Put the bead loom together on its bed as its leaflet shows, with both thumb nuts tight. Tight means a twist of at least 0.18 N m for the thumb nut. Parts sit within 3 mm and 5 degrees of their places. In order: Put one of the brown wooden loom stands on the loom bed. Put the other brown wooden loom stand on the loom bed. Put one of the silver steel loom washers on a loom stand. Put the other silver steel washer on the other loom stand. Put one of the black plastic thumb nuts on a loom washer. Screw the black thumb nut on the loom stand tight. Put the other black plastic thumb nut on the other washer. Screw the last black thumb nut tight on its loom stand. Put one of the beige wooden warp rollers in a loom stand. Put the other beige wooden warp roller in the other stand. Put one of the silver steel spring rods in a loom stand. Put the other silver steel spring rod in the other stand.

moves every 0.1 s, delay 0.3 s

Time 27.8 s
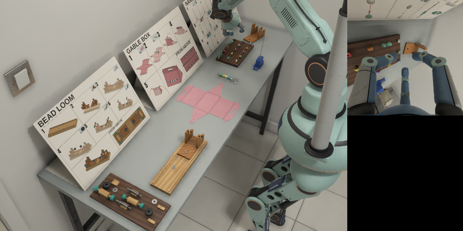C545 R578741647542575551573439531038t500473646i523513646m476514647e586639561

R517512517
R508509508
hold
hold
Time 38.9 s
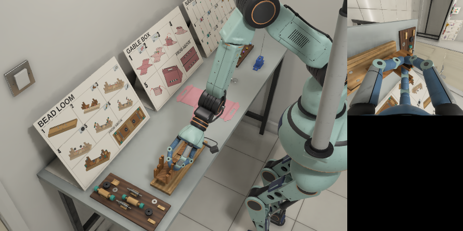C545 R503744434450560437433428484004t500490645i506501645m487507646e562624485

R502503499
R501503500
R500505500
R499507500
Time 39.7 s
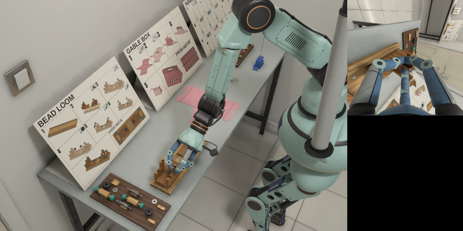C545 R503748434451560437432428484004t500491645i506501645m487507646e559628485

R500502499502499499500
R499502499503501498500
R498501499503504498500
R499501499502502499500
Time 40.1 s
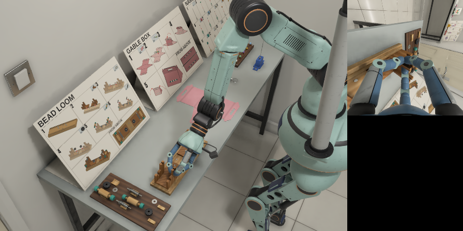C545 R503751434452561437432429483004t500491645i506501645m488507646e557630484

R500501499502499499500
hold
hold
hold
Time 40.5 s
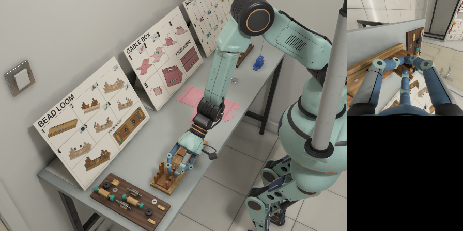C545 R503751433452564441430431482004t500491645i506501645m488507646e558629483

R500501500
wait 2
Rt500504498i493498496m508495496
Rt500499500i499500500m501500500
Rt500498500i502501500m498501500
Rt500496500i504502500m497502500
Rt500489500i513508500m491505499
Rt500485501i516511500m490505499
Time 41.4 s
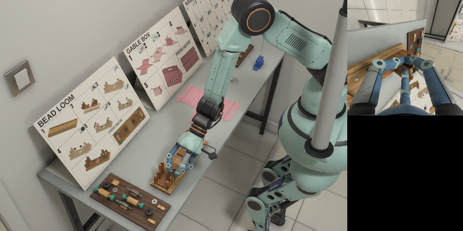C545 R503751434452565441430431481006t500490645i507501646m487508647e558629483

Rt500490501i511509501m495503500
Rt500496501i505505501
Rm501499501
hold
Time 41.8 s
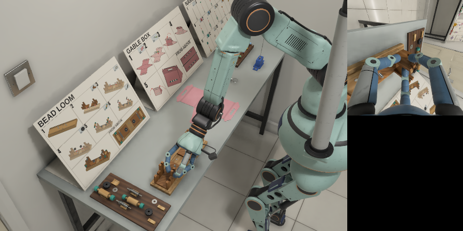C545 R503752433452565441430431481029t500477645i519509645m479512646e558629483

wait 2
R505493506
R510485512
R514476516
R514471517500499500500
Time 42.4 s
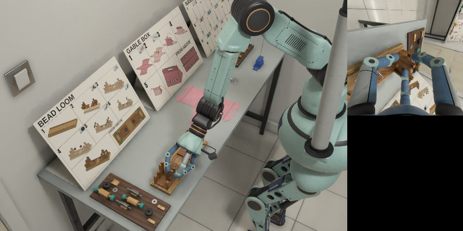C545 R503751434452565441430431481032t500476646i521512646m479512647e558629483

R510466513
R505466506
R502479502
R500492500
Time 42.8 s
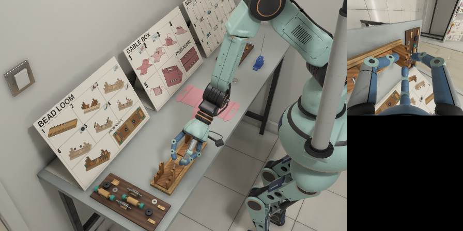C545 R508742440452565441430431481032t500476646i521512646m479512647e565620488

R499499500
hold
hold
B500502500
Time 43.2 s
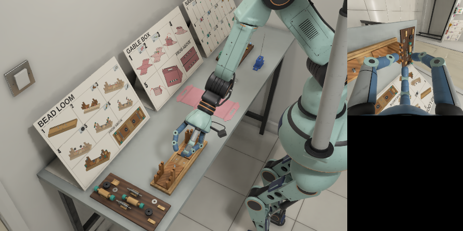C545 R510732442453565441430431481032t500476646i521512646m479512647e573613490

B499506500
B498511500
B498515500
B498518500
B497521500
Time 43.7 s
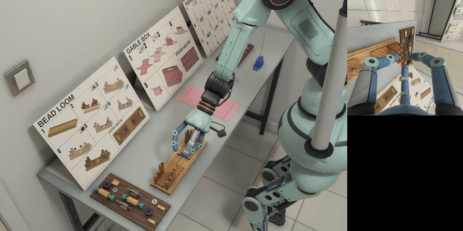C545 R509732441453565440430431481032t500476646i521512646m479512647e572613489

B496525500
B496528500
B496531500
B495533500
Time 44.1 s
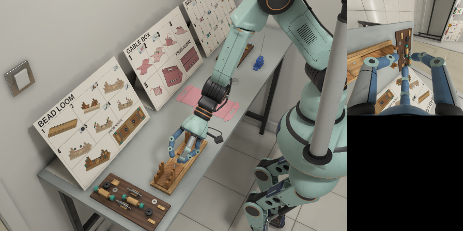C545 R506732434453565440430431481032t500476646i521512646m479512647e569613482

B495535500
B495536500
B495537500
B495537500
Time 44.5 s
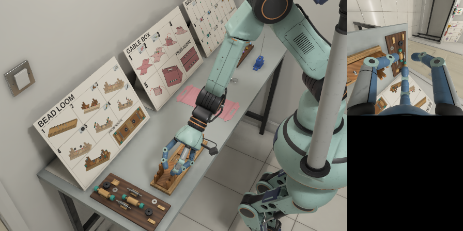C545 R501733423453565441430431481032t500476646i521512646m479512647e564613470

B495538500
B495538500
B495536500
B495535500
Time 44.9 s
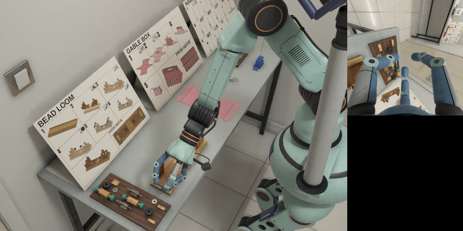C545 R494733406453565441430431481032t500476646i521512646m479512647e557613455

B495533500
B495531500
B496529500
B497526500
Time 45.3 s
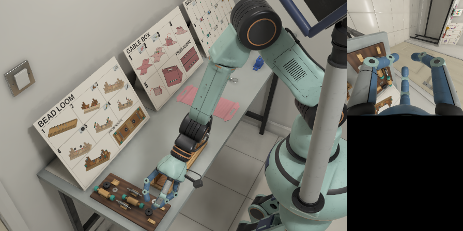C545 R488733391453565441430431481032t500476646i521512646m479512647e551613440

B497522500
B497518500
B498514500
B498511500
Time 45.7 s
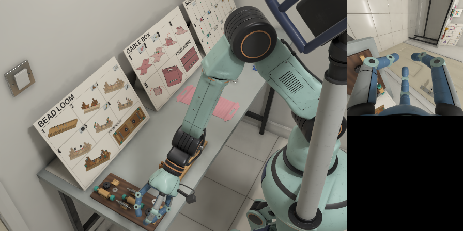C545 R483733379453565441430431481032t500476646i521512646m479512647e546613428

R500500501 B499507499
hold
hold
hold
